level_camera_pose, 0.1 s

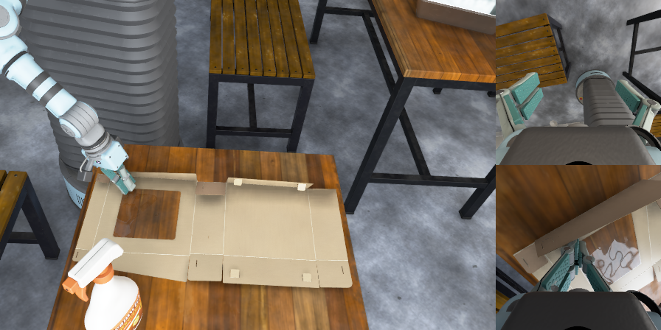R -215 879 698, 34 94 3, 85 -29 -45, 0. L 189 652 1396, 0 100 0, -15 0 -99, 120. Camera 1610, 7 74 67, 100 -10 0
R446720424534594503585471455000 L547663599500600500485500401120

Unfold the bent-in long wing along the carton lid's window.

R446723426530595489586468460000 L547663598500600500485500401120
